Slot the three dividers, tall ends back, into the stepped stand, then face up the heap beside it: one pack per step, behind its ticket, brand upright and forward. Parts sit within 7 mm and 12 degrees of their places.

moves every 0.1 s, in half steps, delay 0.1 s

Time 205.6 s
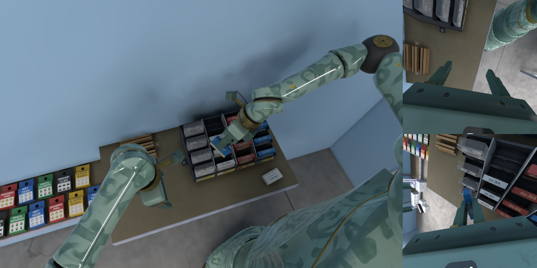C561 R522677344461591487543530585013e610604369 L473671299515599506531501405080e440624229

R612500623540410462500
R609504620534408460500
R595512604525420464500
R573516580515438472500
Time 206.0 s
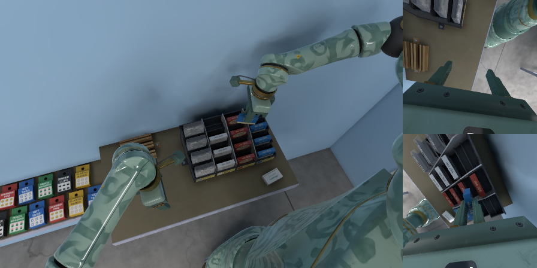C561 R544678369491600496486503599013e615594368 L473671299514599505531500405080e440624229

R543516548507462481500
R521510523505482489500
L501498498
R502500501
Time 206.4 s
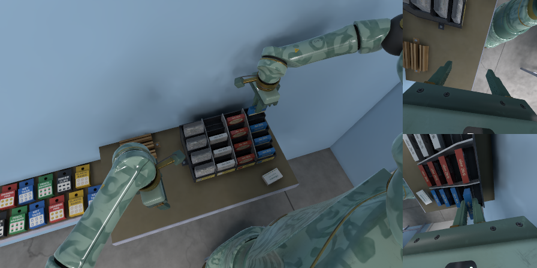C561 R550681375501600498468502595013e614593367 L473671299514599505531500405080e440624230

hold
hold
R500508500
R501520498502502501500
R501532498
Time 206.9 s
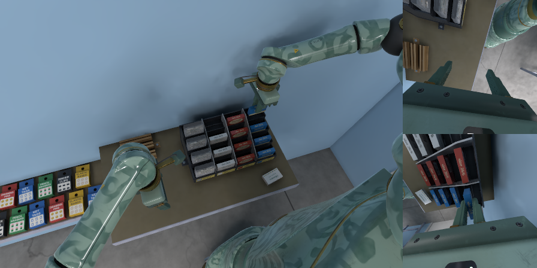C561 R550682375501600499469501595013e614595368 L473671299514599505531500405080e440624229

R500538500502502501500
R500536500
R501526498
R501512498
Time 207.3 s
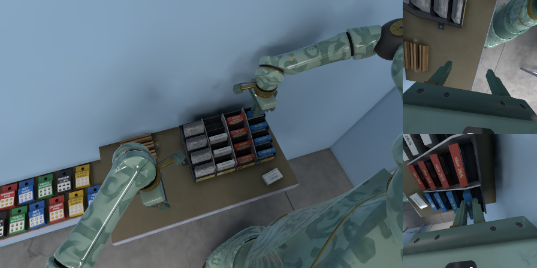C561 R550690375500600500470501595013e613599368 L473671299514599505531500405080e440624229

hold
hold
R500504500500500500510 L505502503502502501500
L516504505502506501500
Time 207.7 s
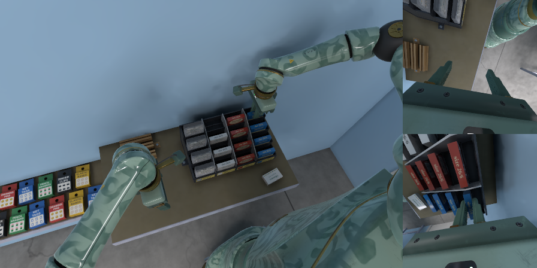C561 R550690375500600500470500595014e613599368 L473671299514599505531500405080e440624230

R500492500 L539512510501518503500
R503476499 L568522516502528504500
R510458499 L604534527505542508500
R523446500 L629542535505554508500
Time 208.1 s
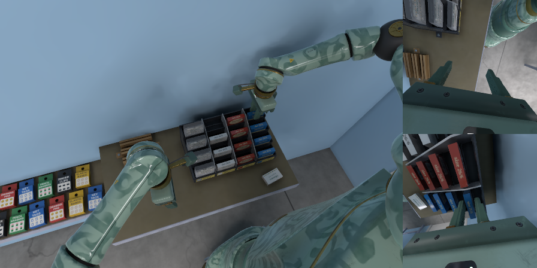C561 R550687375500600500470500595023e614596368 L484675302513599504516502401080e442629241

R554440503 L646548541504562509500
R581440506 L655550542504566509500
R587450504e593478487 L660550543504566509500
R573460503e574492487 L660552543504566509500
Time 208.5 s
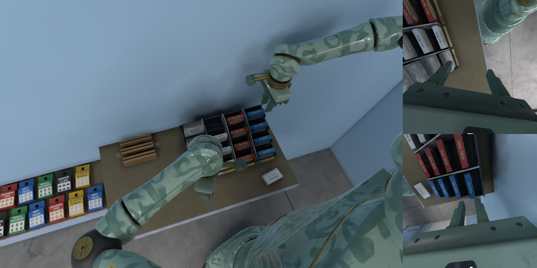C561 R563675376500600500470500595023e631589366 L514686311507600502470504405080e458639269

R541478502e543498491 L658552542502568508500
R514492500e514500497 L653552541503566507500
L638546539501560506500
L621538533501552506500e627532541
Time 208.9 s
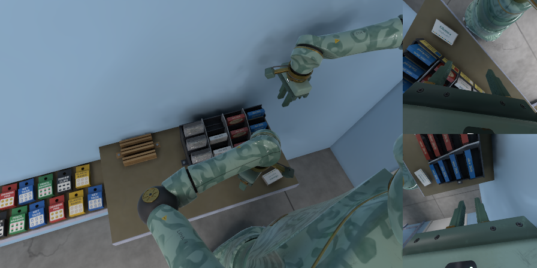C561 R570671376500600500470500595023e636589365 L547697320501600500429501430080e487648288

L588528524501538503500
R500500500 L556518516502524501500
L525510509
L508504503500504500500
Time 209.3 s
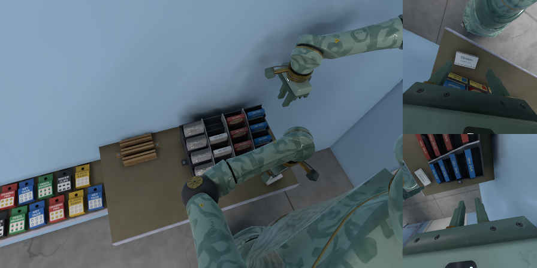C561 R570671376500600500470500595023e636589365 L564702325498600499413498450080e502651292

hold
hold
L498506503503498499500
L497514505504498498500
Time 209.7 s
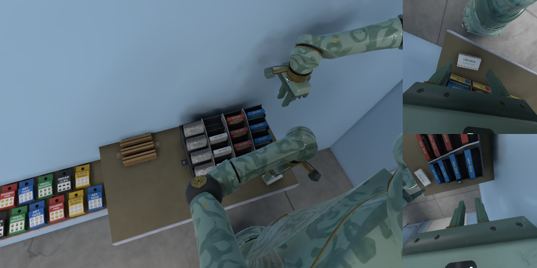C561 R570671376500600500470500595023e636589365 L564703325498600499413498451080e502652292

L498528503504500498500
L501540503
L499546502
L500544500
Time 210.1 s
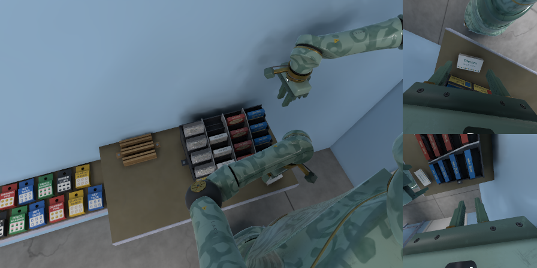C561 R570671376500600500470500595023e636589365 L564710326499600501413500450080e503656289

L500532500
L501520498
L500508500
hold
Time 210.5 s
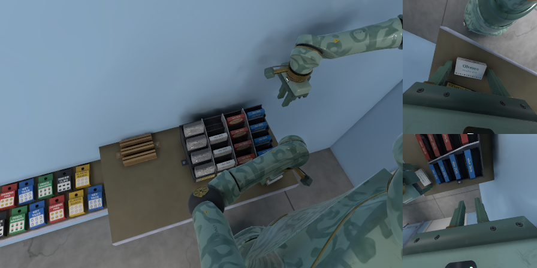C561 R570671376500600500470500595023e636589365 L564716326499600501413500450080e504658287

hold
L500498500501500498481
hold
hold
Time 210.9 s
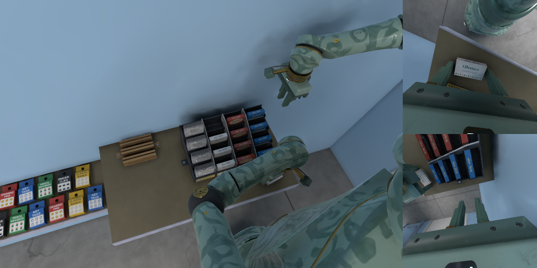C561 R570671376500600500470500595023e636589365 L564716326500600502413501450063e503659287

L501500498
L501498498
L499490497500500500497
R499498497 L497478498500498500500
R494498494500504500500 L487462499502492497500
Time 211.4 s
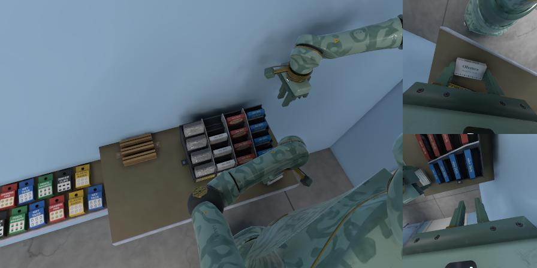C561 R570671376500600500470500595023e636589365 L564714326500600502413501450063e503658288

R483500485498510503509 L470450495502482489500
R459500463494526513500 L436448489502464478500e411500468
R430502438489544521500 L403446485503446469500e379510434
R401502410482564529500 L378444481500432458500
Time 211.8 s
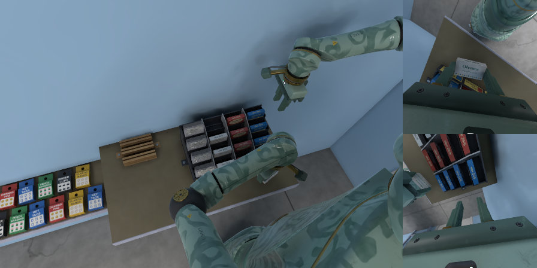C561 R562672369492600496488503599032e634591366 L552703324513599506430514430063e485657281

R381502393474578534500 L362440480496426450500
R370500384464584534500 L356438479487424445500
R367500380457584535500 L356434479481426443500
R366500379451582533500e426564508 L357434480475430445500
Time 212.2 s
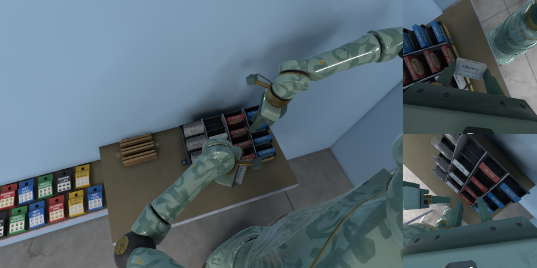C561 R535672346464593487542528586032e623602369 L522690320544588515484525404063e458655253

R369498381445578532500e417572500 L364438479473436445500
R378496389443570528500 L386448483476448452500
R393496403446558523500 L416462488480464464500
R421496430459542517500 L451478495488480478500
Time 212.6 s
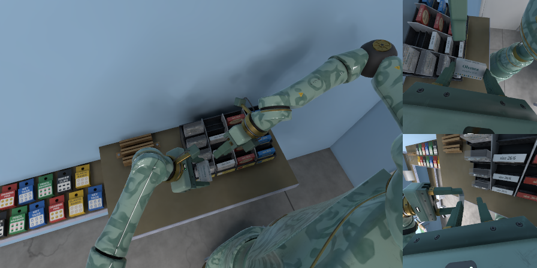C561 R510672323440577479567563539032e606618368 L499679316564573523527506404063e448647234

R451498458474526512500 L479490499494492491500
R478498479486514508500 L496496500497498498500
hold
hold
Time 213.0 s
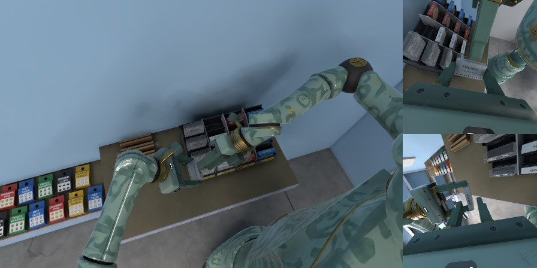C561 R503672317434571477568570522032e602626366 L496677316567571523531502405063e447646232

R500500500
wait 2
R494504501503500499500
R487508502504500498500
R481514500503500495500
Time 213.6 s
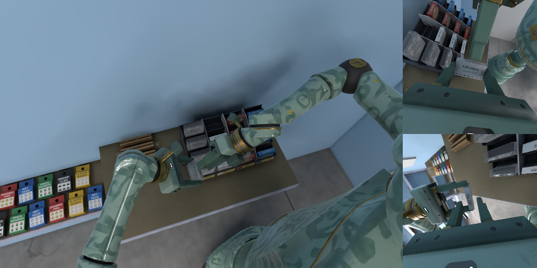C561 R502672317434572478568570523032e600626365 L496677316566571523531502405063e447646233

R479518496
R483518497
R489514498
R495506497
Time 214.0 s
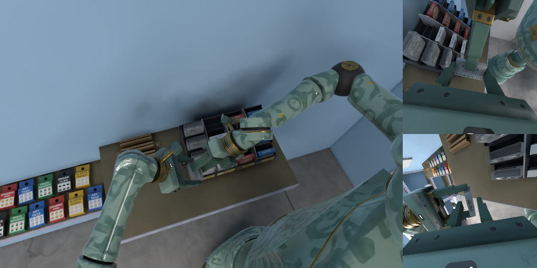C561 R498676316435573479570568523032e596628364 L496677316566571523531502405063e447646233

R498500499500500500479
hold
hold
R501500498502502501497
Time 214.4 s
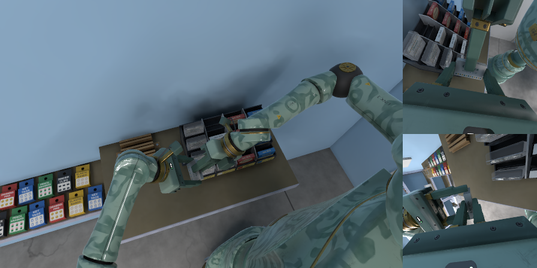C561 R498677316436573478570568523013e596628363 L496677316566571523531502405063e447646233

L501500498500500500517
R501500498500500500500
hold
hold
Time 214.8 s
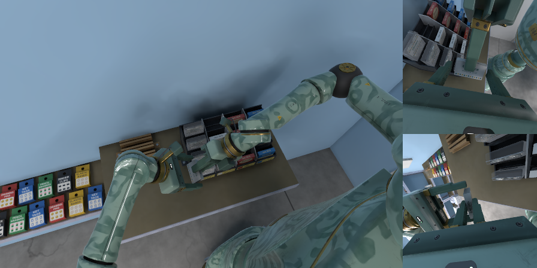C561 R498677316435573479570568523013e596628363 L496677316567571523531502405080e447646232

R500496500 L500498500
R500488500e499486502 L494492499
R502480501e498478503 L487486494
R502472504506496499500e499470506 L473478486499500506500
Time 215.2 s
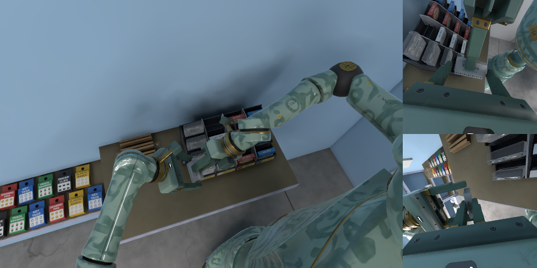C561 R498675316435573479569568523013e596626364 L494676315566571523531502405080e447645232

R506470513512488496500 L461476476494500517500
R512478533525472490500 L444484458486500541500
R521492558541454483500 L432494443478500562500
R529498579553434479500 L428496439476498570500
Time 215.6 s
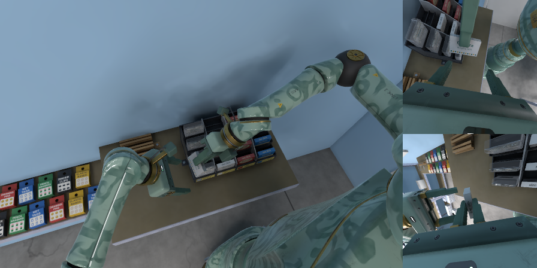C561 R500671324444581481567557548013e595614365 L483673307545588516531501405080e443635229

R534500594556420474500 L433494444477498563500
R534502597552414469500 L457496464484500542500
R533506596546410467500 L482498484493502519500
R533520596540408466500 L496500495
